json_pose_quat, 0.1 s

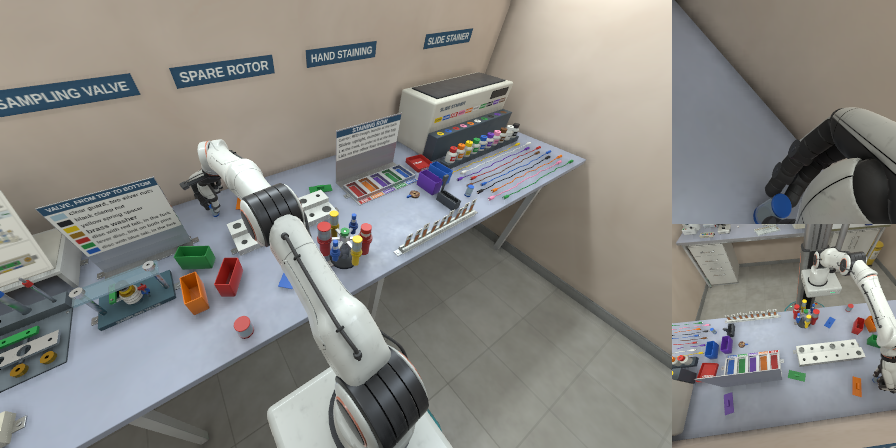R 909 125 46, 0 0 -100, 94 34 0, 19, tips 21 44 177, 34 84 179, 9 85 178, -14 57 93, -30 55 85. Base. Head -32 45. Camera 12 114 702, 60 -37 -71, -52 -85 0
{"arm": {"position": [0.909, 0.125, 0.046], "rotation": [0.002, -0.576, -0.818, -0.001], "gripper": 0.019, "thumb": [0.021, 0.044, 0.177], "index": [0.034, 0.084, 0.179], "middle": [0.009, 0.085, 0.178], "ring": [-0.014, 0.057, 0.093], "little": [-0.030, 0.055, 0.085]}, "base": [0.000, 0.000, 0.000], "head": [-0.551, 0.781]}

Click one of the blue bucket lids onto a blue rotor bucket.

{"arm": {"position": [0.908, 0.125, 0.046], "thumb": [0.022, 0.043, 0.176], "index": [0.034, 0.084, 0.178], "middle": [0.009, 0.081, 0.178], "little": [-0.029, 0.055, 0.085]}}
